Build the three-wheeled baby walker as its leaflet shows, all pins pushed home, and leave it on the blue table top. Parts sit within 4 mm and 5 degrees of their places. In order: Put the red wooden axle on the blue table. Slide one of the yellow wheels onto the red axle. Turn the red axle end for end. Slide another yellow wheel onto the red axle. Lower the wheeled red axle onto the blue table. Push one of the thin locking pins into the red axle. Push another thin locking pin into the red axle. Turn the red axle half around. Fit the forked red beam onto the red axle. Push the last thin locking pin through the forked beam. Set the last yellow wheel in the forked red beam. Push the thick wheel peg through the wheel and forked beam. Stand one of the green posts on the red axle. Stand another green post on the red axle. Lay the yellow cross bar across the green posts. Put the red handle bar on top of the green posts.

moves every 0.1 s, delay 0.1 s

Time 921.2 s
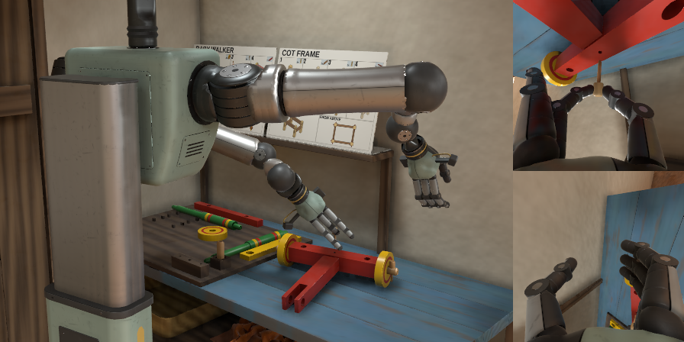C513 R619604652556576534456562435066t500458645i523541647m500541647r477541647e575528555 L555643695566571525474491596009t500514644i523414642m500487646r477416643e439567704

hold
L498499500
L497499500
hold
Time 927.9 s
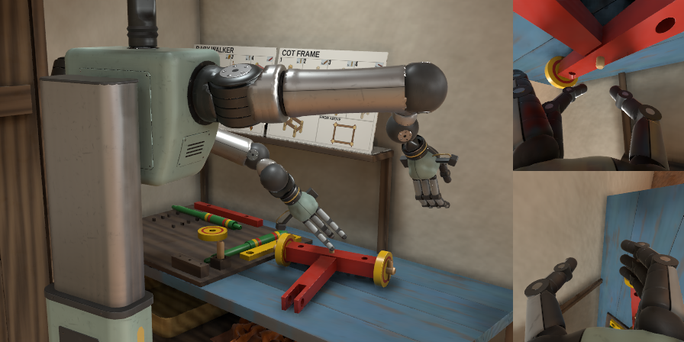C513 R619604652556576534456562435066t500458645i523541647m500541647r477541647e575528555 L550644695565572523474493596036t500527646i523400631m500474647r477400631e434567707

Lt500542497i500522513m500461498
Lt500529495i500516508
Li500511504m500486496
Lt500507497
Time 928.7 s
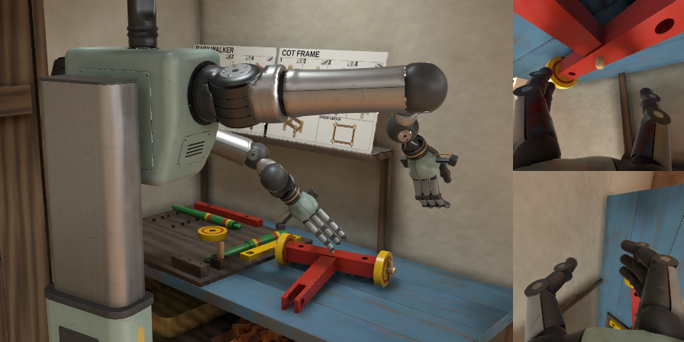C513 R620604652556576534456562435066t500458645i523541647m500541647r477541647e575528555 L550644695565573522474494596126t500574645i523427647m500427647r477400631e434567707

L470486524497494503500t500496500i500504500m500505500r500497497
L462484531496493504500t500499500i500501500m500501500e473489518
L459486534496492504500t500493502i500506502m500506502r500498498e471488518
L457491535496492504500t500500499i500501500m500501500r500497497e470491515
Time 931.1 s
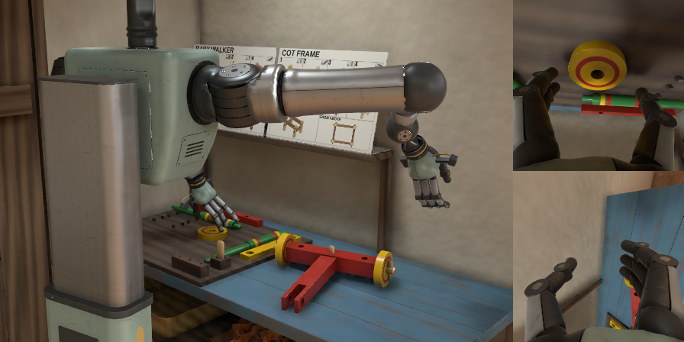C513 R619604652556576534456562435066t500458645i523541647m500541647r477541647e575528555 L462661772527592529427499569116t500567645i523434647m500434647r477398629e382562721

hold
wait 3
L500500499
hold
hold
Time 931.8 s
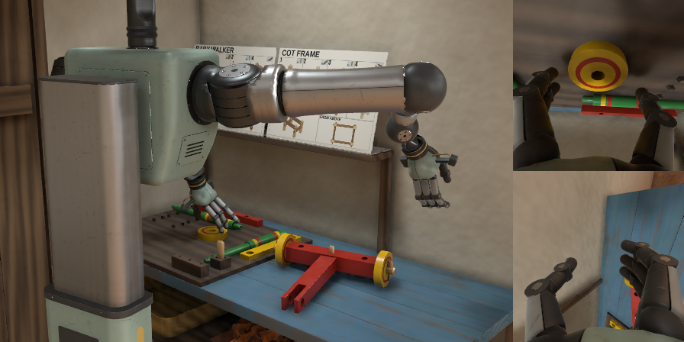C513 R619604652556576534456562435066t500458645i523541647m500541647r477541647e574528555 L463661772527592530427499568116t500567645i523434647m500434647r477398629e382563721

L498505499
L498510499500501500500
L499513500
L501512501
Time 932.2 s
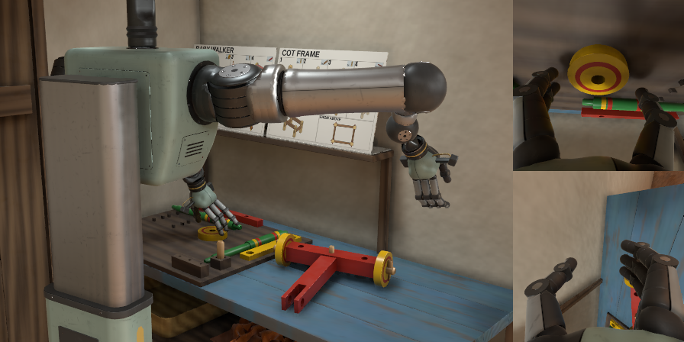C513 R619604652556576534456562435066t500458645i523541647m500541647r477541647e574528555 L462664772527592529428499569116t500567645i523434647m500434647r477398629e383564721

L501509500
L500505501e508500501
hold
hold
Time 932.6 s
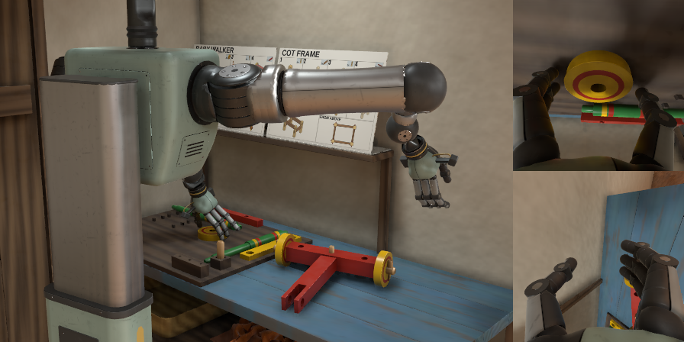C513 R619604652556576534456562435066t500458645i523541647m500541647r477541647e575528555 L463669773527592529428499569116t500567645i523434647m500434647r477398629e386565720

L499499499
hold
Lt500497500i500501500m500502500
Lt500493500i500504500m500505500
Lt500494500m500505500
Li500504500m500505500
Li500504499m500505500
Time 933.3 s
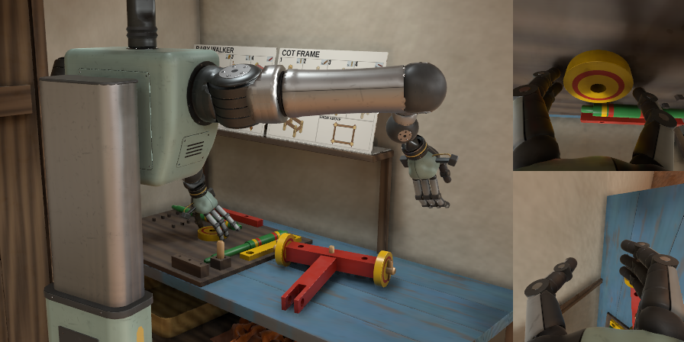C513 R619604652556576534456562435066t500458645i523541647m500541647r477541647e574528555 L463669773527592529428499569106t500562645i523438647m500438647r477398629e386565720

Lt500499500m500505500
Lt500498500i500504500m500505500
Lt500497500i500505500m500505500
Lt500497500i500506500m500501500
Lt500497500i500505500m500499500
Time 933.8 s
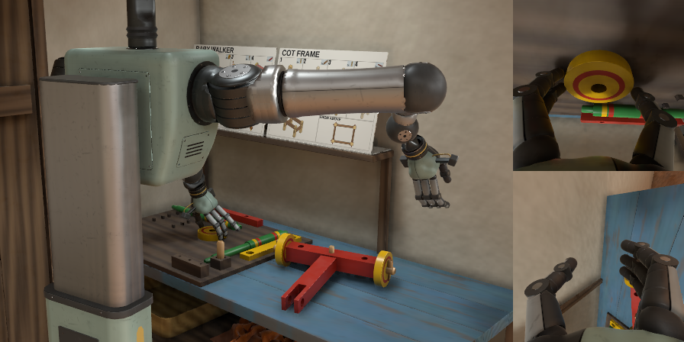C513 R619604652556576534456562435066t500458645i523541647m500541647r477541647e574528555 L463669773527592529428499569097t500560645i523443647m500444646r477398629e386565720

Lt500501500i500505500
Lt500499500i500501500m500502500
Lt500490501i500508501m500510501r500503503
Lt500478501i500516501m500517501r500505504
Lt500472499i500521499m500522500r500506505
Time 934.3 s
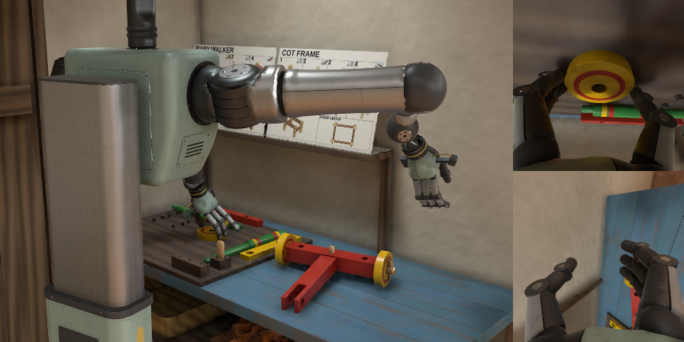C513 R619604652556576534456562435066t500458645i523541647m500541647r477541647e574528555 L463669773527592529428499569094t500558645i523448647m500446647r477399630e386565720

Lr500506505
Lt500471498i500522498m500522499r500506505
Li500522499r500507505
Lr500507505
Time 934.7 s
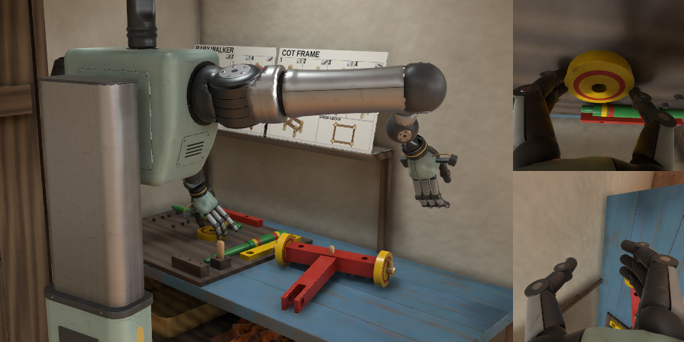C513 R619604652556576534456562435066t500458645i523541647m500541647r477541647e574528555 L463668773527592530428499569092t500556645i523449647m500447647r477406636e386565720

L499499499r500507504
L499493499r500507504
L499486499r500506504
L500476497499499499500r500506503
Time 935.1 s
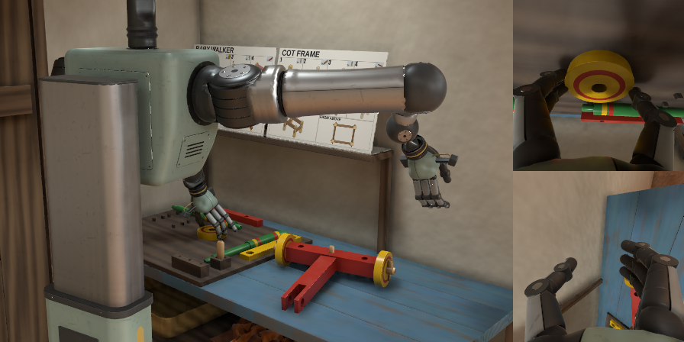C513 R619604652556576534456562435066t500458645i523541647m500541647r477541647e574528555 L463667773527592529428499569092t500556645i523449647m500447647r477414641e385565721

L502469493498498497500
L506467485496495494500
L508468477493492491500r500503501
L511470470491491489500
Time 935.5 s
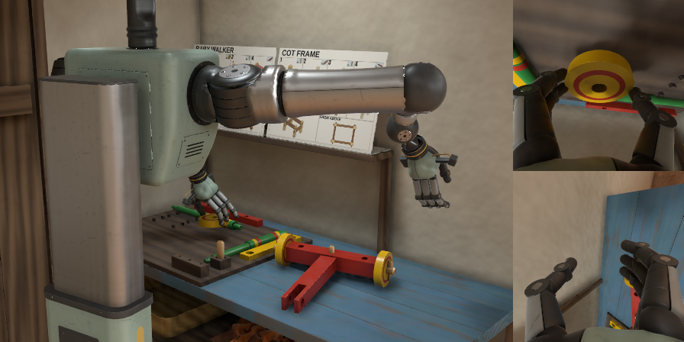C513 R619604652556576534456562435066t500458645i523541647m500541647r477541647e574528555 L466654768531591527424507565092t500556645i523449647m500447647r477420644e380560722

L513473466490490489500
L516477463489490488500
L517481460488490488500
L517486457488491489500e493503497
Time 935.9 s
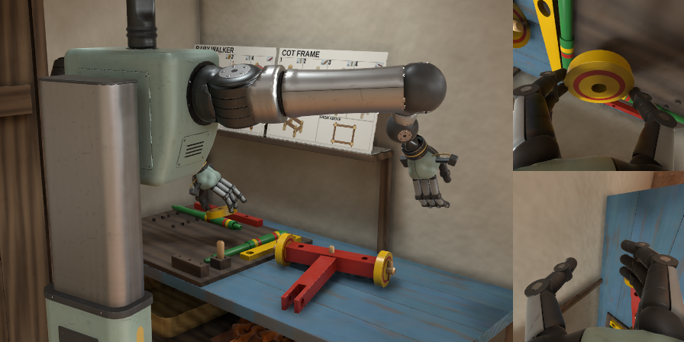C513 R619604652556576534456562435066t500458645i523541647m500541647r477541647e574528555 L472643753543588519418530550092t500556645i523449647m500447647r477422645e372559720

L519488455488491489500
L520492453487491489500
L520495450487491489500
L521497450487491490500
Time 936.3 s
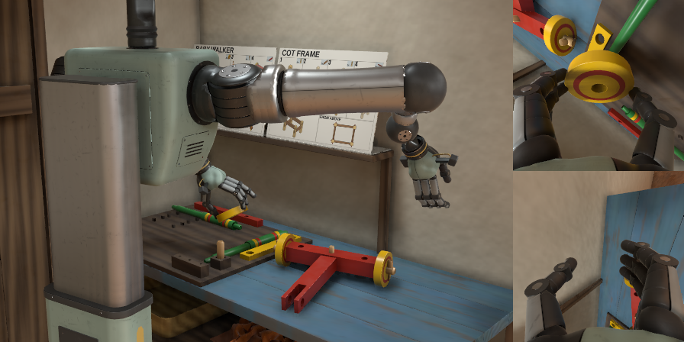C513 R619604652556576534456562435066t500458645i523541647m500541647r477541647e575528555 L481639732555583509419550530092t500556645i523449647m500447647r477422645e368562719

L521497450486491490500
L521498450486492490500
L521499450486492490500e505518493
L521499450485492491500
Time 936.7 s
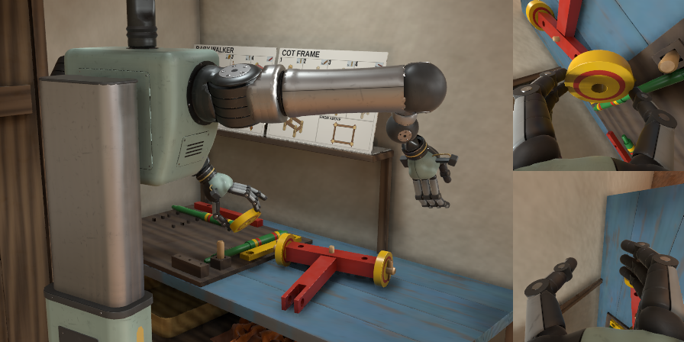C513 R619604652556576534456562435066t500458645i523541647m500541647r477541647e575528555 L491638710566575501425565507092t500556645i523449647m500447647r477422645e369570715

L521500449485493491500
L520501450485494492500
L520502450484494492500
L520502451484494492500
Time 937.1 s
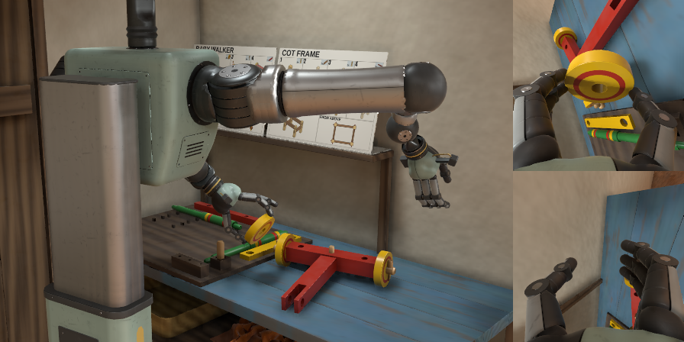C513 R619604652556576534456562435066t500458645i523541647m500541647r477541647e575528555 L500638688575566492434573483092t500556645i523449647m500447647r477422645e372580711

L520503453484494493500e512526483
L519503455484494493500e512525482
L518504456483495493500e511526479
L516506459483495493500e510526476
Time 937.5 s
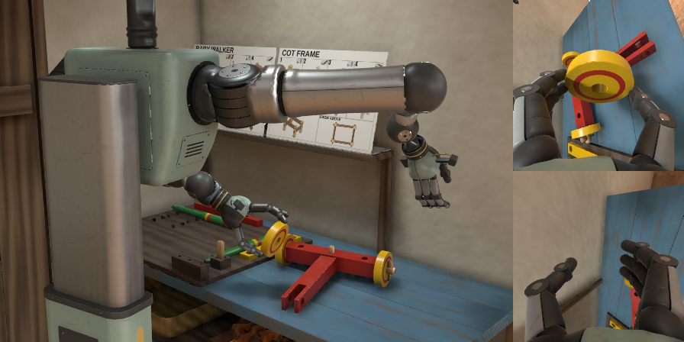C513 R620604652556576534456562435066t500458645i523541647m500541647r477541647e575528555 L510640667582555484444572459092t500556645i523449647m500447647r477422645e377592703

L515506462483495493500e509524476
L514507465482496494500
L513508467483497494500
L510513474486498495500
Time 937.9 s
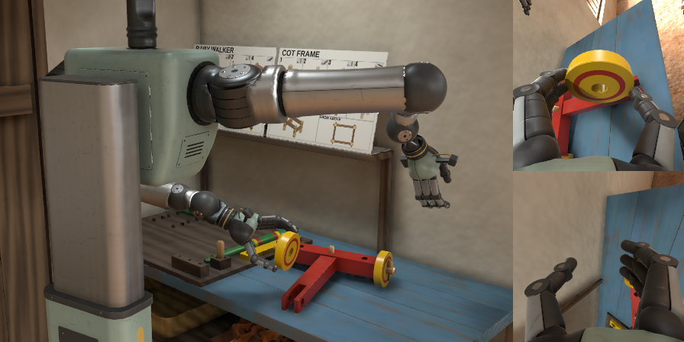C513 R619604652556576534456562435066t500458645i523541647m500541647r477541647e575528555 L517643650587542476453562437092t500556645i523449647m500447647r477422645e381603692

L506517481490498497500
L503518490495499498500
L500516497
L499509500
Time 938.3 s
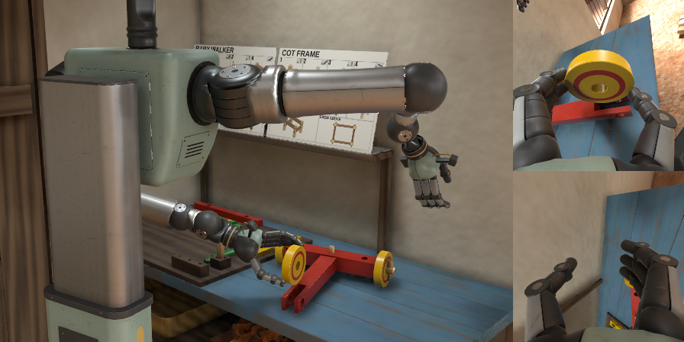C513 R620604652556576534456562435066t500458645i523541647m500541647r477541647e575528555 L520651644590536474457556429092t500556645i523449647m500447647r477422645e383609684

L498503500
hold
hold
L499502499499499499500
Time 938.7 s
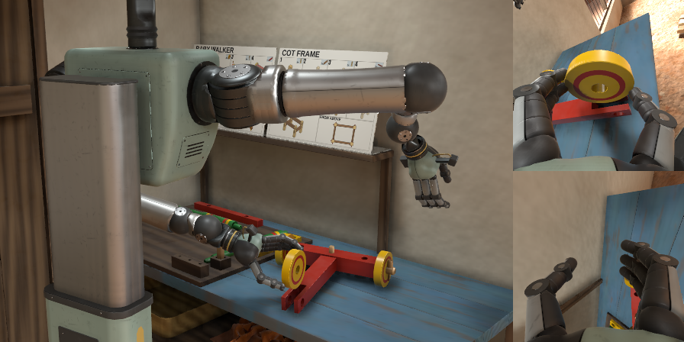C513 R619604652556576534456562435066t500458645i523541647m500541647r477541647e575528556 L520653644590536473457556429092t500556645i523449647m500447647r477422645e384610683

L499506499
L499508500499499498500
L499507500
L498504499
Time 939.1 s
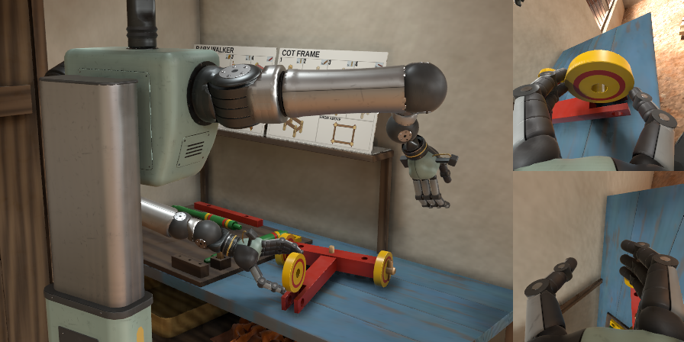C513 R619604652556576534456562435066t500458645i523541647m500541647r477541647e575528555 L520656644591534474459555428092t500556645i523449647m500447647r477422645e384611681

hold
hold
hold
L499501500
L499503501
